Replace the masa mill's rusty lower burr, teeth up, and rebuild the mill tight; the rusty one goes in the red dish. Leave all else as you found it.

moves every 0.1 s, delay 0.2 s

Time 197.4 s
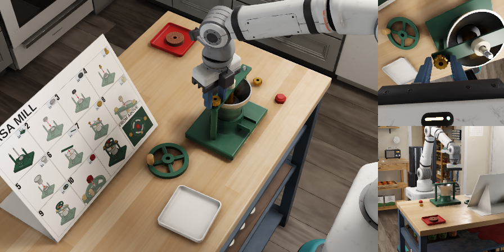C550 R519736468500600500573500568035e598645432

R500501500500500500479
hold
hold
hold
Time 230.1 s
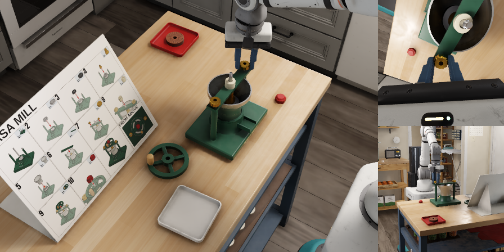C550 R540736498500600500401500515026e604645440

R500501500500559501500
R500501500500559500500
R500501500499558500500
R500501500500558501500
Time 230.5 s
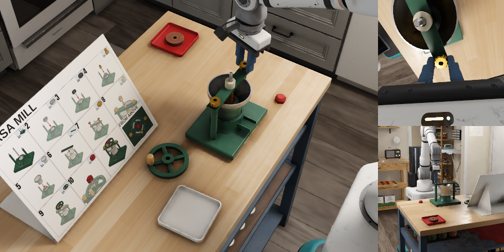C550 R540736498500600500445500584026e604645440

R500501500500558500500
R500501500499555500500
R500501500500541500500
R500501500500525500510
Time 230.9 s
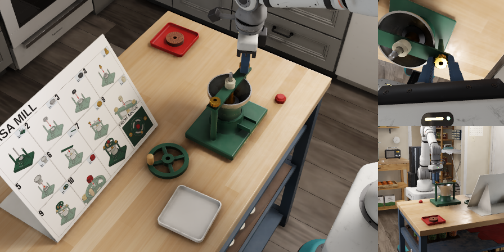C550 R540736498500600500524500597026e604645440

R500501500500511500509
hold
hold
R500500500
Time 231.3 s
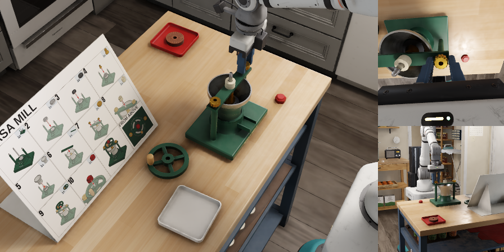C550 R540737498500600500554500584034e604645440

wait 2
R500500500500477500500
R500499500500454500500
R500499500500443500500
R500500500500443500500
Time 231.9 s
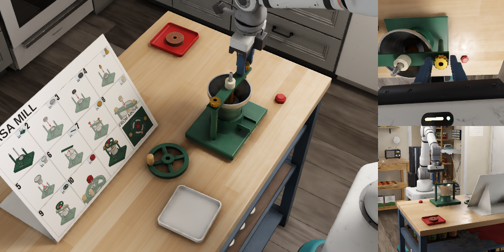C550 R540737498500600500544500590035e604645440

R500500500500443500500
R500500500500443500500
R500499500500442500500
R501499500500442500500
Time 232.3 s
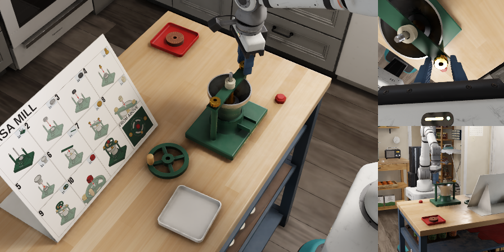C550 R540737498500600500465500594035e604645440

R500500500500443500500
R500500500500443500500
R500500500500442500500
R500499500500442500500
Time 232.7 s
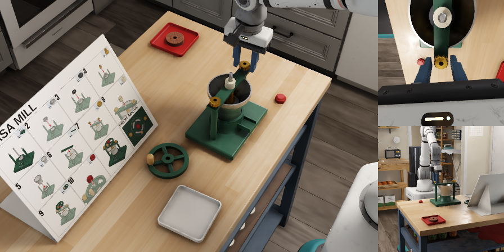C550 R540737498500600500407500538035e604645440

R500499500500443500500
R500500500501443500500
R500500500501443500500
R500499500500443500500
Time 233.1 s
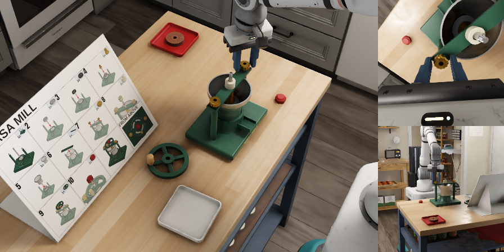C550 R540736498500600500409500458035e604645440

R500500500500442500500
R500500500500442500500
R501500500500443500500
R501499500500443500500
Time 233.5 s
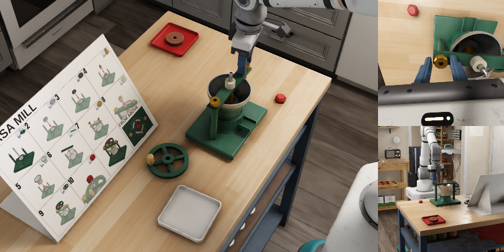C550 R540737498500600500469500405035e604645440

R500500500501443500500
R500499500501442500500
R500500500500442500500
R500500500500443500500
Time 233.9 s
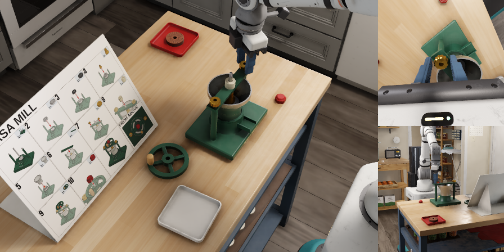C550 R540736498500600500549500413035e604645440

R500500500500443500500
R500499499501442500500
R500499500500442500500
R500500500500447500500
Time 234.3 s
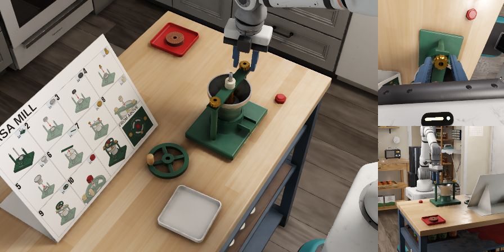C550 R540736498500600500597500476035e604645440

R500500500500466501500
R500500500500486501500
hold
R500500500500500500479
